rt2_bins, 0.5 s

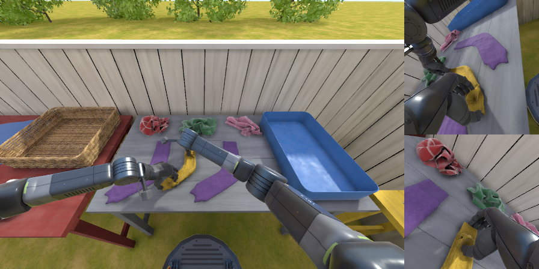R 553 72 806, 0 0 -100, 100 2 0, 50, tips 15 14 125, 21 80 125, 4 79 125, -13 80 122, -27 82 109. L 365 154 806, -1 0 -100, -64 77 1, 50, tips 15 -14 124, 21 -80 126, 4 -79 125, -12 -80 122, -27 -82 109. Base. Head 0 43. Camera 94 2 1387, 70 0 -71, 0 -100 0

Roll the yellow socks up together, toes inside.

0 151 126 129 128 128 128 121 128 128 128 128 128 128 128 128 128 128 128 128 128 128 128 128 128 128 128 128 128 122 128 128 128 128 128 128 128 128 128 128 128 128 128 128 128 128 128 128 128 128
